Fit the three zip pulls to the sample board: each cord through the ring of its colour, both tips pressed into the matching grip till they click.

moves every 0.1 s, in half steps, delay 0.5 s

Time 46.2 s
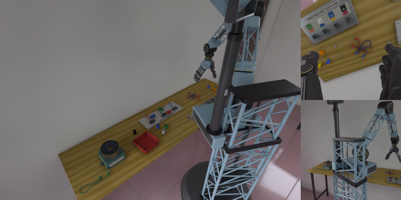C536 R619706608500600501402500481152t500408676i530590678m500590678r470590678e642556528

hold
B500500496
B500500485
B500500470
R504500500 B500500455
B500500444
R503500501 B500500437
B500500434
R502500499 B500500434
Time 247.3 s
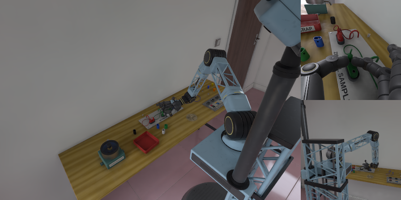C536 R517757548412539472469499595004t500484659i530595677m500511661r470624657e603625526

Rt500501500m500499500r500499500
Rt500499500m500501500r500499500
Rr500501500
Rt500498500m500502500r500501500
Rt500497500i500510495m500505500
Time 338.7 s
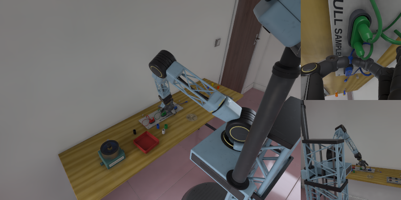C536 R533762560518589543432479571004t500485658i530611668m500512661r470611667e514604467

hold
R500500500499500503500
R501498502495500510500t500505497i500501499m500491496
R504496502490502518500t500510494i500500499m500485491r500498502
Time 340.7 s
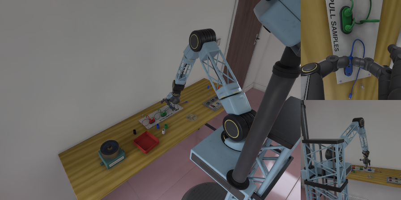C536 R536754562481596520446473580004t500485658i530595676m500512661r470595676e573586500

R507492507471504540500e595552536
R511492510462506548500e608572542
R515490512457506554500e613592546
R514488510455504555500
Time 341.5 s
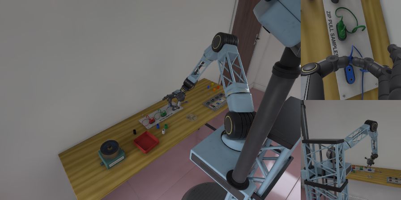C536 R537751564442581493462481590004t500485658i530595676m500512661r470595676e612599514

R501512497i500499500m500480488r500499500
Rt500510494i500498501m500485492r500498500
Rt500507496i500498501m500489495
hold
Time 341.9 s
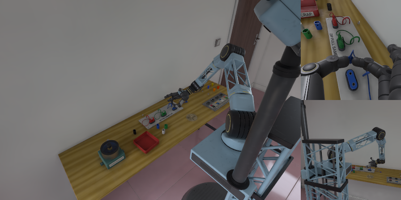C536 R539748566418551475468496595004t500485658i530595676m500512661r470595676e629621522

Rm500489494r500501500
R504502502i500501499
R510504505
R518508510501500502500
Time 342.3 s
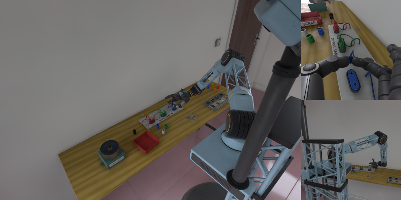C536 R540750566414542471469501595004t500485658i530594676m500512661r470594677e632629524

R520512513
R515514509
R508514505
R503512501
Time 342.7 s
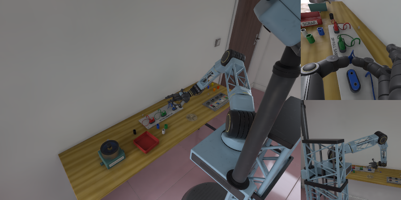C536 R540750566414542471469501595004t500485658i530593677m500512661r470594676e632629524

R500508500
R500506500
hold
R500500500
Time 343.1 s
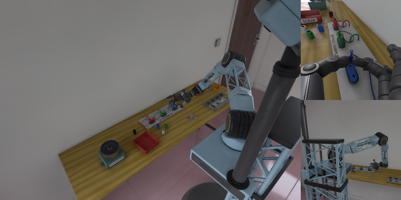C536 R544752568414542471469500595004t500485658i530594676m500512661r470594677e634632524

hold
hold
hold
hold
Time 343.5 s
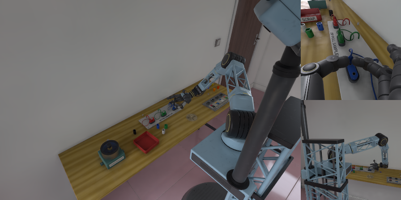C536 R544754569414541471469500595004t500485658i530594676m500512661r470594677e634634525

R500500500
R500502500
hold
R500502500
R500502500
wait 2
Rt500508495m500487493
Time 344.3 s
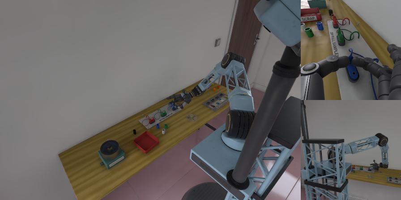C536 R544754569414542471469500595004t500485658i530594676m500512661r470594677e634634525

R500500500t500509494m500485491
Rt500510493m500483489
Rt500511493m500482489
Rt500510494m500484491
R500502500t500507496i500499501m500489494r500499500
hold
R500504500t500507495m500488493r500500499
Rt500509494i500501500m500486491r500501500
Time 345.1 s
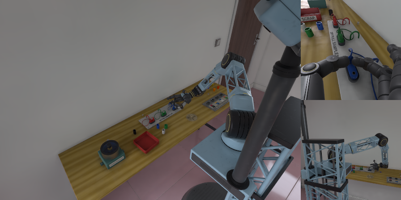C536 R544755569414542471469500595004t500485658i530594676m500512661r470594677e634634525

R500506500m500484490
Rt500511493m500482489r500501500
Rt500512492m500480487
Rt500513491m500478486
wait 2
R501502497
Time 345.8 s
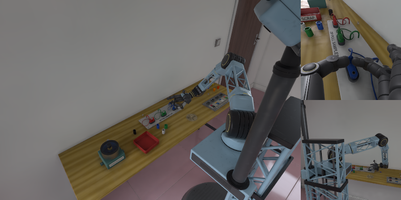C536 R544755569414541471469500595004t500485658i530595677m500512661r470594676e634635525

R501500497
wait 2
R500502500
R500504500
R500506500
hold
R499506498
hold
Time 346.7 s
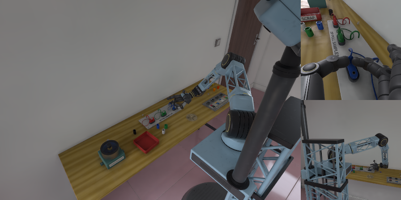C536 R544755569414542471469500595004t500485658i530595677m500512661r470595676e634634525

hold
hold
R500502500
hold
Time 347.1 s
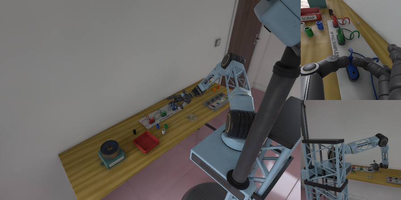C536 R544755569414541471469500595004t500485658i530595677m500512661r470595676e634635525

R500500500
R500498500
hold
hold
R499502498t500510493i500499500m500483489r500499501
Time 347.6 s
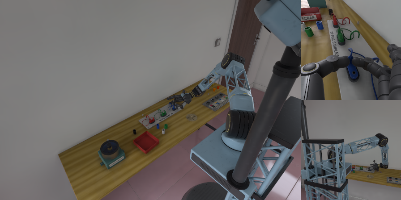C536 R544755569414542472469500595004t500485658i530595677m500512661r470595676e634635525

Rt500507496i500498501m500488493r500498501
R500504500i500498500
Rt500508495i500499500m500486492r500499500
Rt500510494i500501499m500484490r500501499
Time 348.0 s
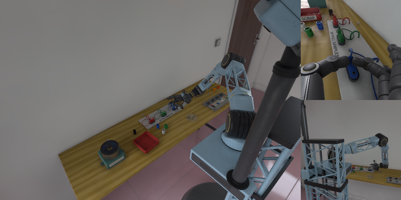C536 R544755569414542471469500595004t500485658i530595677m500512661r470595676e634634525

R499506498t500511493m500482489
Rt500512492m500480487
Rt500513491m500478485
R500504500
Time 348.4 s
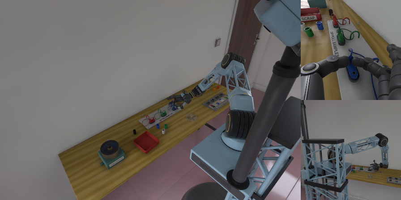C536 R544755569414542471469500595004t500485658i530593677m500512661r470593677e634634525

hold
hold
hold
R500506500
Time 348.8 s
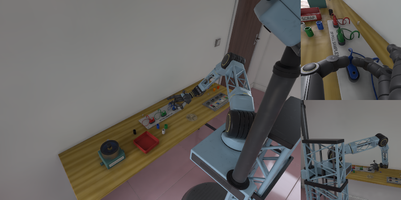C536 R544755569414541471469500595004t500485658i530594676m500512661r470594676e634635525

hold
hold
R499508498
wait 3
R500506500t500507496m500488493
